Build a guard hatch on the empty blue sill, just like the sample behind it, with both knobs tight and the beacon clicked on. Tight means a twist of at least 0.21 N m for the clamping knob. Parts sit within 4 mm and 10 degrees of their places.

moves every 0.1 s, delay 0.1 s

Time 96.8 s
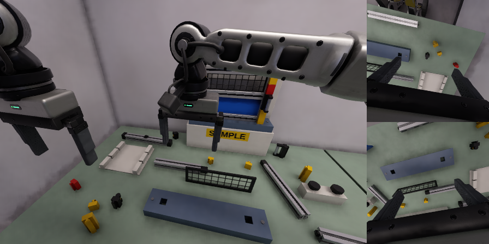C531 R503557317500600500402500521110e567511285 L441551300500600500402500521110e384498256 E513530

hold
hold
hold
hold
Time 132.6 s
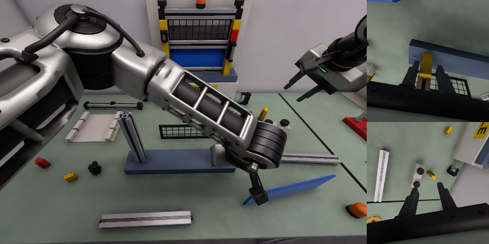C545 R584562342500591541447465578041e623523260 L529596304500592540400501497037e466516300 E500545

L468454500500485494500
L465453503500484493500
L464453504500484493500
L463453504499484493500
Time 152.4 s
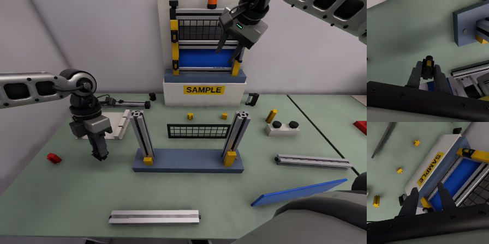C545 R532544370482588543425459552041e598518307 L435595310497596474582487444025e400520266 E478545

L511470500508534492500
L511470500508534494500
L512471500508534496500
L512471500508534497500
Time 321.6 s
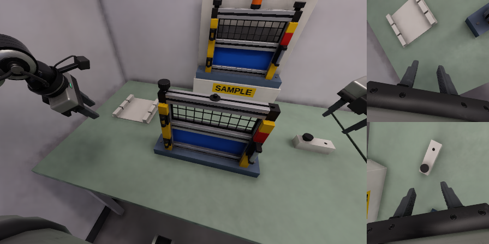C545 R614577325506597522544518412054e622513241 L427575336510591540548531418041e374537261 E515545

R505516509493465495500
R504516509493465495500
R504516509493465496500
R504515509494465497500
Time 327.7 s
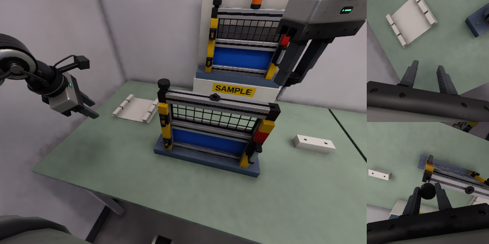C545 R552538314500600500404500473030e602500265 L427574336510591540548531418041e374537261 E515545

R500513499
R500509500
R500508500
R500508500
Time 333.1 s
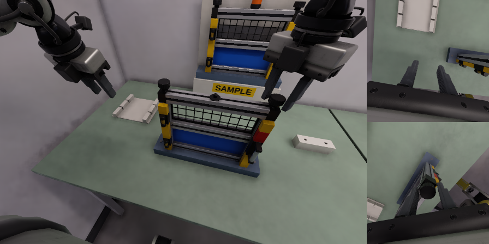C545 R552550314500600499569499428040e597488259 L446555334506596526598499479041e383515281 E515545

R500500500500443500500 L525474497492467493500
R500501500500443500500 L526475497492467494500
R500500500500443500500e505510503 L526476498493467495500
R500500500500443500500 L527480498493467496500
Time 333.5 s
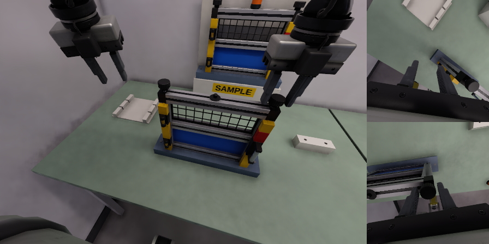C545 R552550314501600499600500505040e600493261 L457543333504598518595491528041e393503289 E515545

R500500500500444500500 L529485497493467496500e527475513
R500501501500443500500 L531491498493467497500e529476512
R500500500500443501500 L533496498493467498500
R500500500500443500500 L535501497494467499500
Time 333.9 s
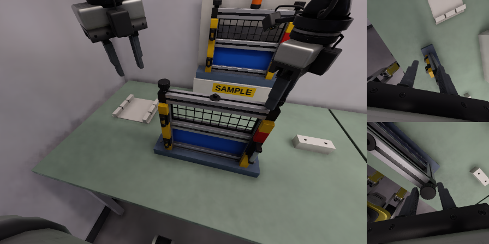C545 R552550314501600500563500578040e602498263 L471539332502600508570493571041e406493295 E515545

R500500500500443500500e503508503 L536504497494467499500
R500500500500443500500 L532505497495471499500
R500500500500443500500 L526505498496476500500
R500501500500443500500 L516511499497485500500
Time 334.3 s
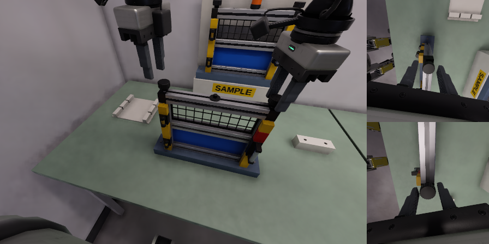C545 R552550314501600501482500598040e604502264 L484541331500600501533499594041e419488300 E515545

R500500500500447500500e501506502 L507517500499493500500
R500500500500467500500 L502519500
R499499500500488500500 L500516499
R500500500 L500511500
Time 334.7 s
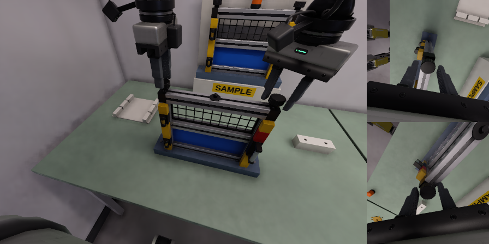C545 R552550314500600501437499577040e604504265 L486547331500600500527500596041e421490302 E515545

L500507500
hold
hold
L499500500
hold
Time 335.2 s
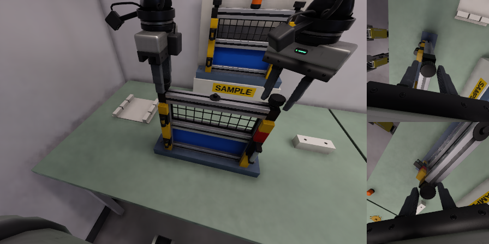C545 R552550314500600501437500577040e604504265 L486550331500600500528500596041e420491302 E515545

R500500500500500500460 L500500500500500500460
hold
hold
hold
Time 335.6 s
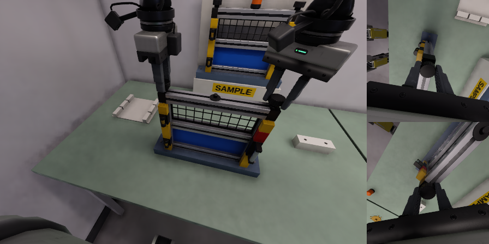C545 R552550314500600501437500577030e604504265 L486550331500600500528500596030e420491302 E515545

R500500500500504500500 L500500500500503500500
R500500500500524500500 L500500500500523500500
R500500500500545500500 L500500500500544500500e498507504
R500500500500555500500 L500500500500554500500
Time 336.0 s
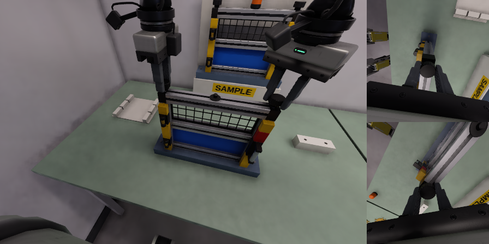C545 R552550314500600501457500590030e604503264 L486550331500600500549500587030e420493303 E515545

R500500500500557500500 L500500500500556500500
R500500500500557500500e496489497 L500500500500557500500
R500500500500557500500 L500500500499556500500
R500500500500557500500 L500500500500556500500e499508504
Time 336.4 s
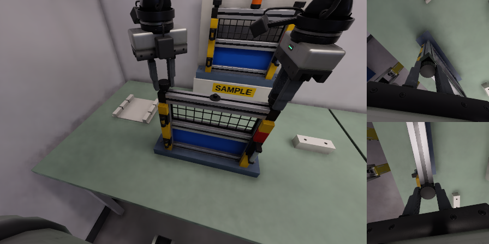C545 R552550314501600500529500596030e603500263 L486550331500600500595500532030e419496305 E515545

R500500500500557500500 L500500500500556500500
R500500500500557500500e496488495 L500500500500557500500
R500500500500557500500 L499500500500557500500
R500500500500557500500 L499500500500556500500
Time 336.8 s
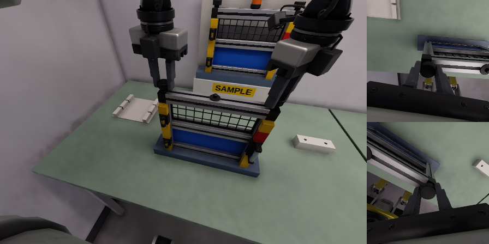C545 R552550314501600500591500541030e601495262 L486550331500600500587500451030e418500307 E515545

R500500500500557500500e495488495 L500500500500556501500e500507503
R500500500500557500500 L500500500500556501500
R500500500500557500500 L500500500500556501500
R500500500500557500500e493487494 L499500500500556500500e500507503
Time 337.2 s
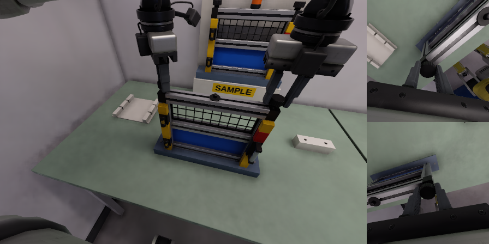C545 R552550314500600499591500459030e599490260 L486550331500600500522500402030e418504309 E515545

R500500500500557500500 L499500500500557500500
R500500500500557500500 L499500500500557501500
R500500500500557500500 L500500500500556501500
R500500500500557500500e488484493 L500500500500556501500e501504502
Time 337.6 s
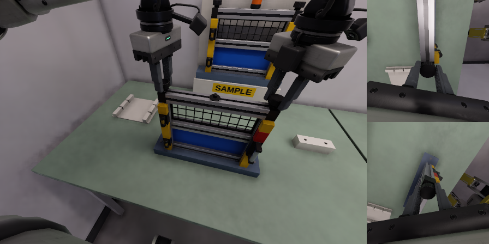C545 R552550314499600499519499402030e595483257 L486550331501600500434500425030e418509310 E515545

R500500500501553500500 L500500500500557500500
R500500500500533500500 L500500500500557500500
R500500501500512500500 L500500500500556500500
L500500500500556500500e502504502
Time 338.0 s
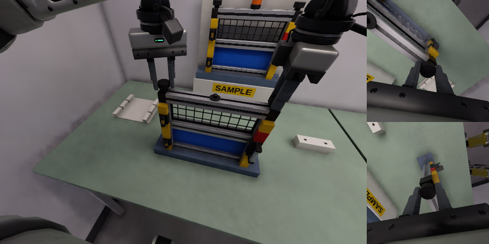C545 R552550314499600500459499409030e591479255 L486550331500600500400500500030e419512311 E515545

L500500500500552500500
L500500500500533500500
L500500500500512500500
hold
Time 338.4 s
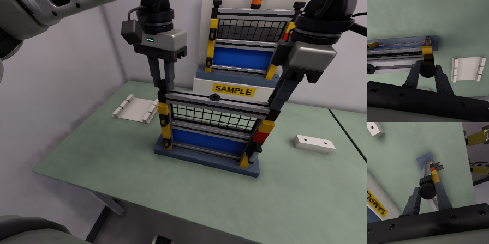C545 R552550314499600500458499409030e591479256 L486550331500600500417500556030e419513312 E515545

hold
R500500500500500500510 L500500500500500500510
hold
hold
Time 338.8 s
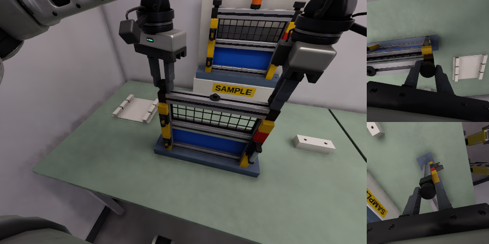C545 R552550314499600500458499409040e591479256 L486550331500600500418500557040e419513312 E515545

hold
R500500500501487500500 L500500500500488500500
R500500500501465500500 L500500500500465500500
R500500500500449500500 L501500500500449500500
